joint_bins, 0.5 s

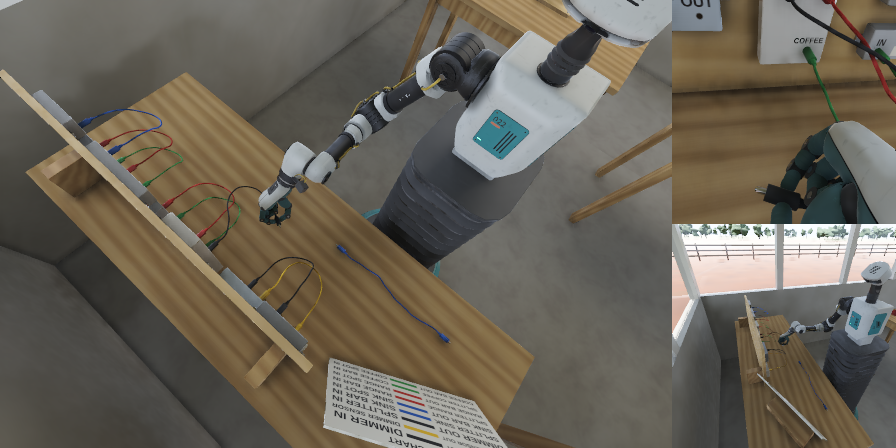R joints -3 28 106 24 -59 49, 471 -340 71, 20 42 -89, 86 -51 -5, 3, tips 17 34 106, 19 58 108, 7 45 63, -10 42 56, -22 41 51. Torso joints 427. Base. Camera 705 -25 1009, -35 -18 -92, -66 75 11

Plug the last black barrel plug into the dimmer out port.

176 80 112 64 61 175 0 128 128 128 128 128 128 128 128 128 128 128 128 128 128 128 128 128 128 128
